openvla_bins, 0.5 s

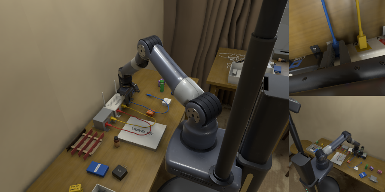R -109 31 1389, 2 79 61, -41 56 -71, 14. Base. Camera 894, -4 -80 -60

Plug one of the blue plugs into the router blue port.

127 128 128 128 128 128 75 128 128 128
